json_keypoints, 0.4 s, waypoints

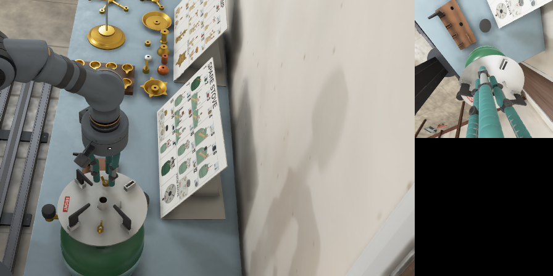R 505 7 294, 1 1 -100, 96 26 1, 27. Camera 568 -783 1391, 13 64 -76, 99 -3 15
{"arm": {"points": [503.7, 6.2, 414.3, 482.4, 0.8, 294.0, 527.8, 13.1, 294.6]}}

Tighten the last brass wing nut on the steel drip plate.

{"arm": {"points": [505.0, 6.0, 396.8, 489.1, -9.1, 276.5, 522.6, 23.9, 277.2]}}
